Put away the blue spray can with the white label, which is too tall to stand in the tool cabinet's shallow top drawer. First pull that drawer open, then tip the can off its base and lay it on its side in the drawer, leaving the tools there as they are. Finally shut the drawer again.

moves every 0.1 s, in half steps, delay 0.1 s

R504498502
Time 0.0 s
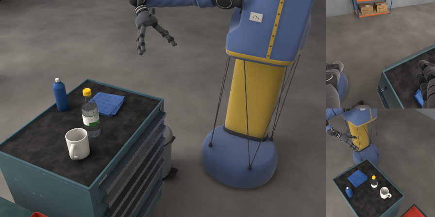C536 R497640580541566437418496443152t500408677i515590678m485590678e470628733

hold
Re505502504
hold
Re508494508
Re509490510
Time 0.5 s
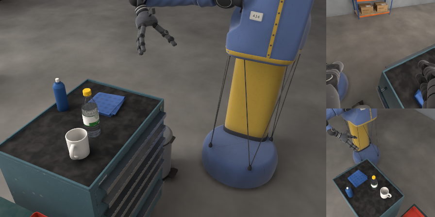C536 R497640580541566437418496443152t500408677i515590678m485590678e471627733

R503498499e510486511
Re510486511
Re510484511
R504498502e510486511
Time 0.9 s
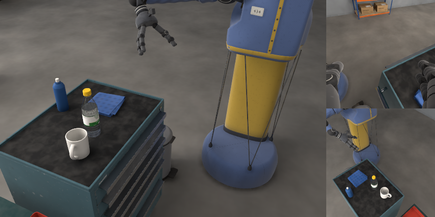C536 R497641579541566437418496443152t500408677i515590678m485590678e472623735

Re511486509
Re512482512
R504496502e512480512
Re512480512
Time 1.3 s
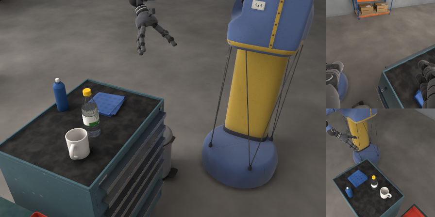C536 R497641580541566437418496443152t500408677i515590678m485590678e473618736

Re510476511
Re510478511
Re511480509
R502496501e511478509
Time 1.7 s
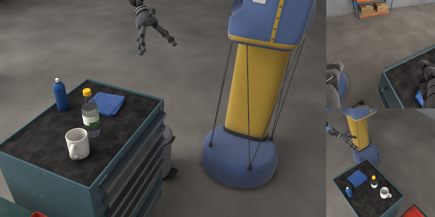C536 R497641580541566437418496443152t500408677i515590678m485590678e475611738

Re509482508
R504496502
hold
hold
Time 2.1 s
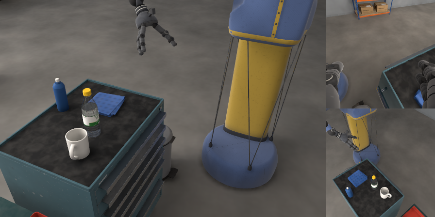C536 R497641580541566437418496443152t500408677i515590678m485590678e476608739

hold
hold
hold
Re506514501
Re506522496
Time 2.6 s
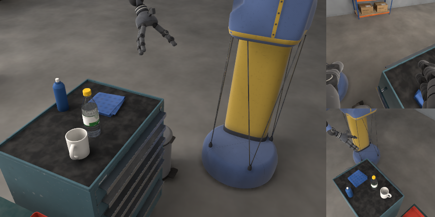C536 R497640580541566437418496443152t500408677i515590678m485590678e476608739

Re507528494
Re507530494
Re507530494
R506500496498498504500t500506500i500494500m500494500e505526493
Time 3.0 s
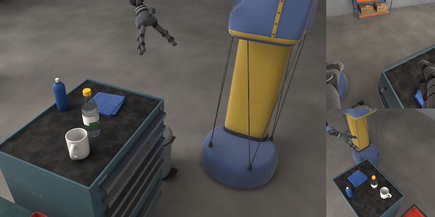C536 R497640580541566437418496443152t500408677i515590678m485590678e477613737

R512508483492494509500t500512500i500488500m500488500
R518520469486488518500t500511500i500489500m500489500
R521532457480482526500t500510499i500490499m500490499
R523538451477480534500t500507499i500490499m500490499
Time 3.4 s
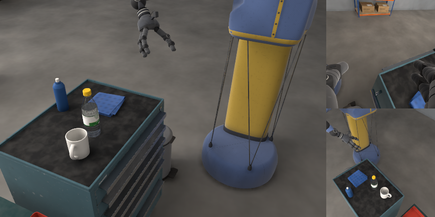C536 R499644575539565435423484438136t500420677i515578679m485578679e477616735

R526538450477480538500t500506500i500489500m500489500
R525534452478482541500t500506500i500488500m500488500e501526487
R524534454477484542500t500507500i500487500m500487500e505534483
R524532456478484545500t500508500i500488500m500488500e503526484
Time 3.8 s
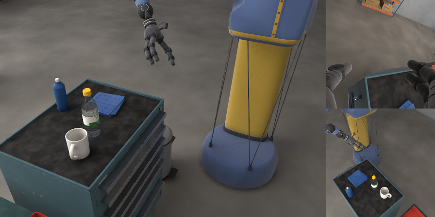C536 R503653564531564430442454433114t500428677i515565678m485565678e475616731

R523530458484486547500t500508500i500490500m500490500e494512480
R524528456486488548500t500508500i500495500m500495500
R522528455489488550500t500509500i500496500m500496500
R521528457493490547500t500509500
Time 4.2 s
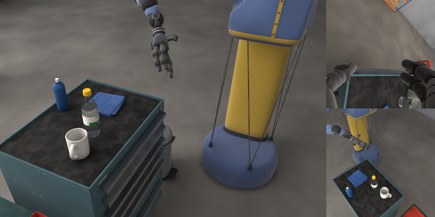C536 R507660554517564425470431434094t500438677i515554678m485554678e473619725

R519526460495492546500t500501500i500496500m500496500
R519524462498492545500t500499500i500499500m500499500
R519524462502492545500t500503500e518584434
R519524460505492544500t500508500i500495500m500495500e522588424
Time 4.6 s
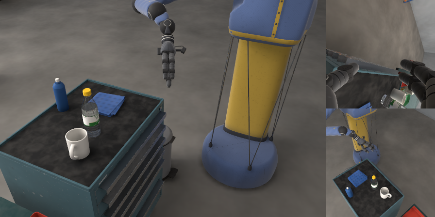C536 R510667544498565424503424435087t500442677i515551678m485551678e473634709

R519524460509492545500t500504500i500501500m500501500
R517522461511494544500
R517522461514492543500
R514522463518492543500
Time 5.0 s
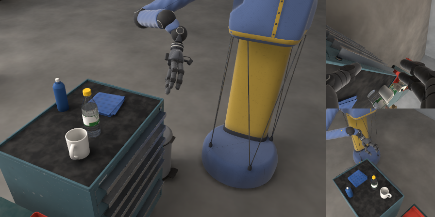C536 R513672536484567428527433431082t500447677i515551678m485551678e476645695

R512518466518492538500
R509512474516494529500
R508510482513496521500
R507508483512496518500
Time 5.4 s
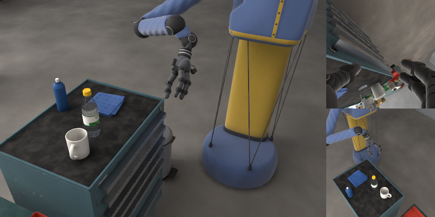C536 R515677529470569434548452427083t500446677i515552678m485552678e477652669

R507506483512494518500e485474430
R508504482511496516500e466442433
R508504486510496513500e457424442
R506502492509496510500e459420454
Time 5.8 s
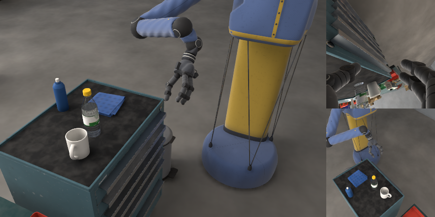C536 R516679526464570438556463426083t500446677i515552678m485552678e472642654

R505502493508498508500e463422455
R508500492508498506500e467424455
R505502493508496508500e472422459
R505502493508496508500e477424457
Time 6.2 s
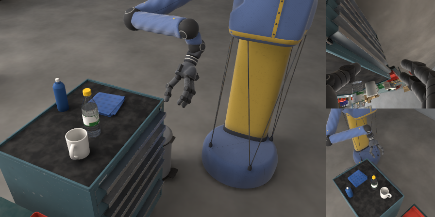C536 R516680524462570440559469426083t500446677i515552678m485552678e467630645

R508502492508496508500e481426453
R506500492508496508500e487422451
R505502493509496508500e487422449
R506502492511496509500e492424442
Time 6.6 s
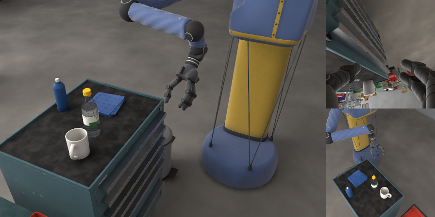C536 R516681522459570442564476426083t500446677i515552678m485552678e463614633

R505502489511496509500e500422439
R505502489511494509500e505426443
R507502490510494511500e508432442
R505502489510496511500e513438440
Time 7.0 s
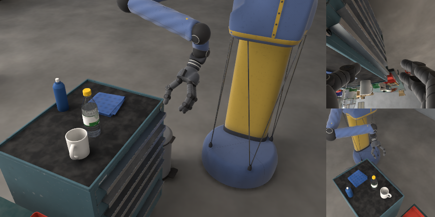C536 R516683520456571445568487428083t500446677i515552678m485552678e463597620

R506504485514494513500e517438435
R507510479520488520500e534424412
R506512470526484526500e550414389
R506514461530480531500e564416388
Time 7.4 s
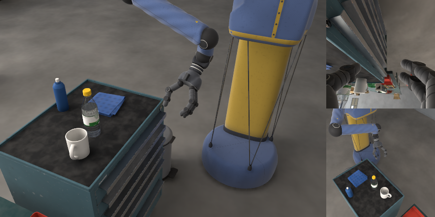C536 R517686515450570450575507434083t500446677i515552678m485552678e472577596

R504514460533476530500e569424397
R501514461533474530500e572426405
R500516465534474528500e570440419
R496508459532474527500e557458440
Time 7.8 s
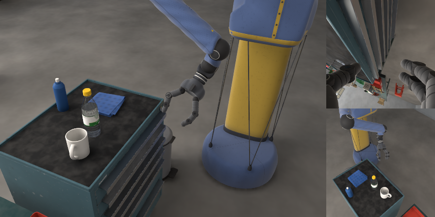C536 R516689507443569455580535452083t500446677i515552678m485552678e484565579

R495514461533472525500e540488458
R494518463532470522500
R492518464532468522500
R490518463530466522500
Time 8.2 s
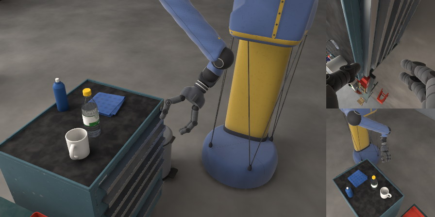C536 R514694497439568460578561485083t500446677i515552678m485552678e496560567

R487518464528466521500e500516500
R482522466529464519500e491520507
R478526466528462516500e478526516
R472526468526462516500e463536534
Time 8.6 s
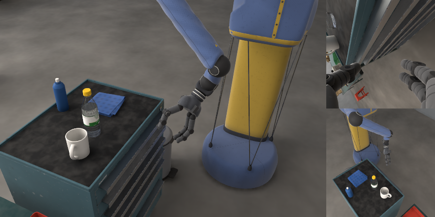C536 R510699489440568459567571520083t500446677i515552678m485552678e495563567

R466530472524462515500e450552550
R460530476516472509500e444558559
R462528481507484503500e448564560
R476516490e467542540
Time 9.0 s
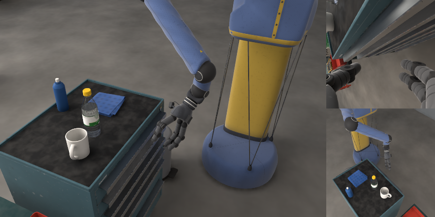C536 R501706483443570457555572542083t500446677i515552678m485552678e486575576

R494506499500498500500e486522518
R502494501
hold
hold
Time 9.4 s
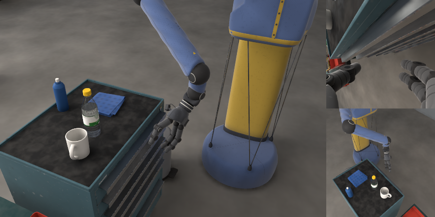C536 R500707483443570457555572543083t500446677i515552678m485552678e485577578

hold
R504496502
R506496501
R506494501
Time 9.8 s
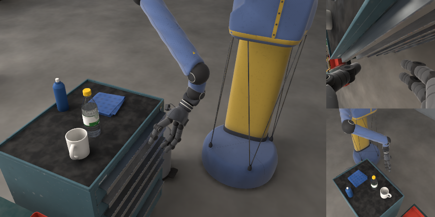C536 R500707483443570456555572543083t500446677i515552678m485552678e484577579

hold
R504496502
hold
R494500504t500505500i500495500m500495500
R472508514
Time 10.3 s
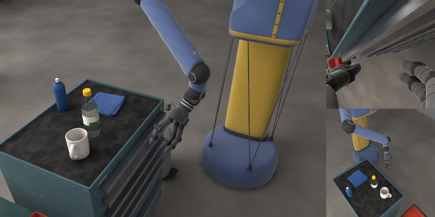C536 R501707483443570456555572543083t500446677i515552678m485552678e484577578

R453516523t500505500i500495500m500495500
R442516527t500505500i500495500m500495500e458530562
R446512524t500505500i500495500m500495500e458528562
R458508521t500505500i500495500m500495500
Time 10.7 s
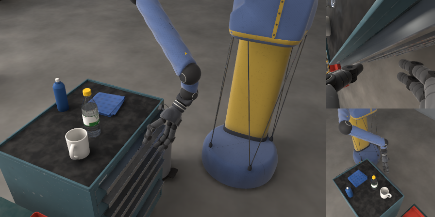C536 R491710487443570457555572543072t500452677i515547678m485547678e478580586

R475500513t500505500i500495500m500495500
R491498507t500505500i500495500m500495500
Rt500505500i500495500m500495500
Rt500505500i500495500m500495500
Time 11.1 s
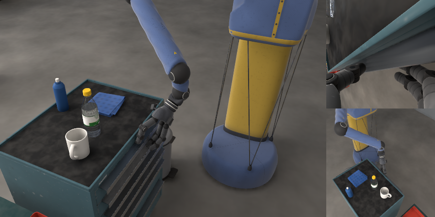C536 R485712490443570457555572543060t500458677i515541678m485541678e474580592

Rt500505500i500495500m500495500
Rt500505500i500495500m500495500
R504496502t500505500i500495500m500495500
Rt500506500i500495500m500495500
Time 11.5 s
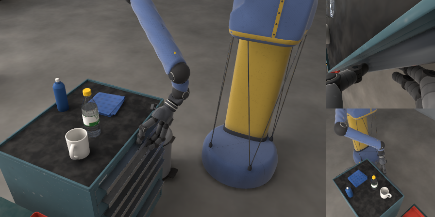C536 R484712490443570457555572543047t500465677i515535678m485535678e474580593

Rt500506500i500495500m500495500
Rt500506500i500495500m500495500
R502498501t500500499i500495500m500495500
Rt500499499i500500499m500495500
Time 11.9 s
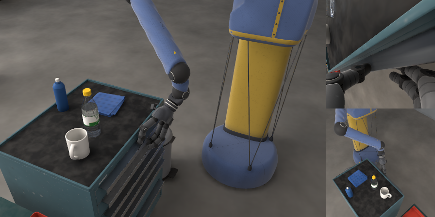C536 R485712490443570456555572543038t500469677i515530678m485529678e474580593

Rm500495500
Ri500501500m500495500
Rm500495500
Rm500495500
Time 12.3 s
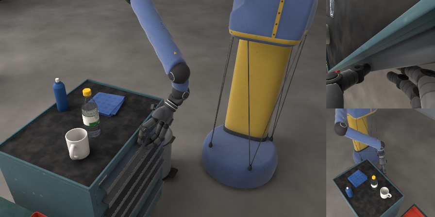C536 R484712490443570456555572543037t500468676i515530678m485524678e474580593

Rm500495500
Rm500495500
Rm500495500
Rm500495500
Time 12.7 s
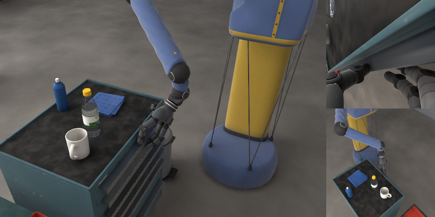C536 R484712490443570456555572543034t500468676i515530678m485518678e474580593

Rm500495500
Rm500495500
Rm500495500
Rm500495500
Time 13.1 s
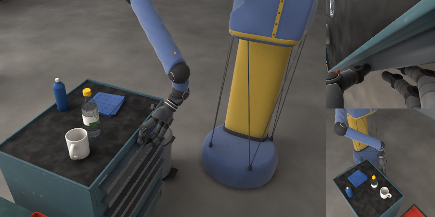C536 R484712490443570456555572543031t500468676i515530678m485512678e474580593

Rt500505499i500496499m500497498
hold
Rt500505499i500495499m500499499
Rt500505499i500495499m500499500
Rt500506499m500498500
Ri500494499
Rt500507498i500493498m500497499
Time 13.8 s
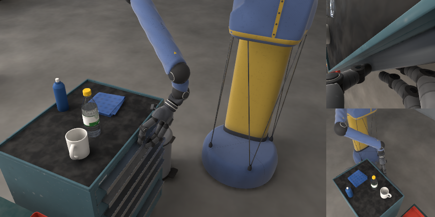C536 R484712490443570456555572543024t500470676i515528678m485505676e474580593

Rt500508498i500492498m500497499
Rt500509498i500492498m500497499
R501496503t500510498i500491498m500497499
Rt500510497i500490498m500497499
Rt500511497i500489498m500497499
Rt500511497i500488497m500497499
Rt500512497i500487497m500497499
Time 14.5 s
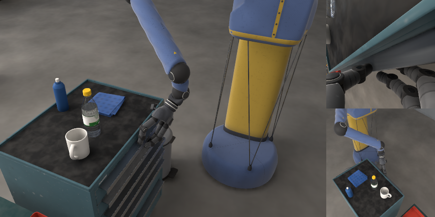C536 R484712490443569456555572542020t500472676i515528678m485501675e474580593

Rt500513496i500486496
Rt500514496i500485496m500497499
R504498502
Rt500515495i500484495m500497498
hold
Rt500517494i500482495m500497498
R509498500
R519498495
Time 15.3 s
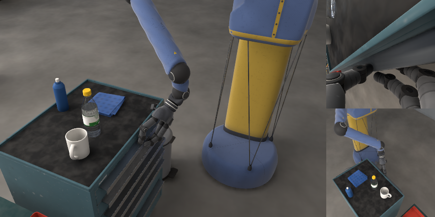C536 R484712490443569456555572542016t500473676i515528678m485496672e474581593

R539498484t500518493i500481494m500498499
R559498475
R583498464e545520441
R597500457i500486495e558522427
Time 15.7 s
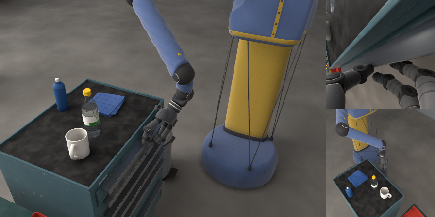C536 R490711487443569455555573541009t500477674i515524678m485494671e477583589

R600498454t500509498i500496500m500498500e562524427
R602496455t500492505i500509505m500511506e566526428
R572494470t500495505i500506505
R531496489t500498504i500503504
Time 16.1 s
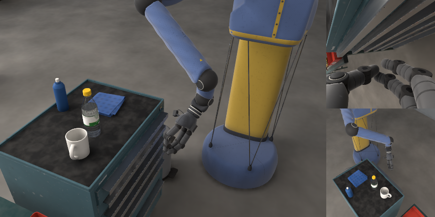C536 R511712477443570456555572543000t500485673i515511674m485497674e490587573

Rt500502501
R501498503t500505500i500496500
R502496501t500506500i500495500
R501496498t500498500i500503500m500511500
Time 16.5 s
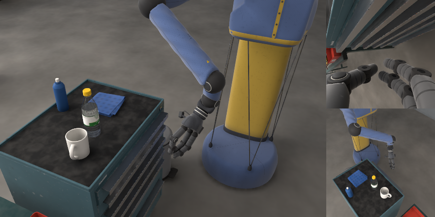C536 R515712476443570456555571543003t500484677i515513678m485506678e493588570

R486496498496500505500t500488500i500513500m500518500
R470498498493502510500t500479500i500519500m500520500
R461500499493502512500t500478500i500521500m500524500
R460498496491500511500i500516500
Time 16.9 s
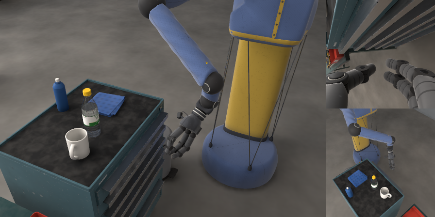C536 R511712475441567455553574541025t500475677i515523678m485521678e492589571

R460498496491500511500
R460498496491502511500m500505500
R460498496491502511500
R460498496491500511500e497494501
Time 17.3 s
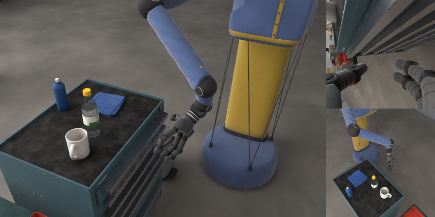C536 R502712474435559452547581535056t500460677i515538678m485538678e491590572

R460498498491500511500
R459498500493500510500
R459500504494500508500
R461498509495500507500e484500517
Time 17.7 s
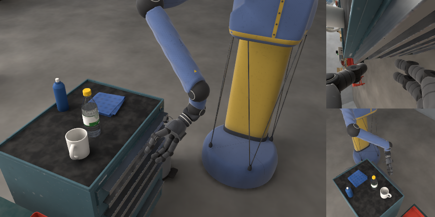C536 R492712473430551449540586530056t500460677i515539678m485538678e490589573

R464498513e477506529
R468498514497500501500e478498525
R472498514
R479498513
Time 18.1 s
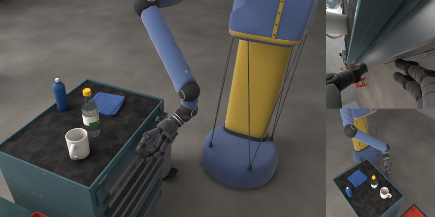C536 R483712475429547448538588528056t500460677i515539678m485538678e485589579

R491496507
hold
hold
hold
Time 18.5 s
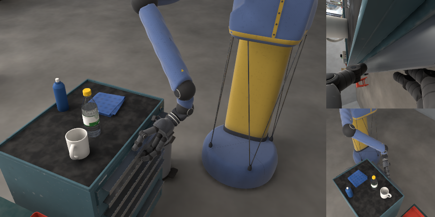C536 R480712476429547448538588528056t500460677i515539678m485538678e484587580

Rt500505500i500495500m500495500
hold
R502498501t500505500i500495500
Rt500506500i500495500m500495500
Rt500506500i500495500m500495500
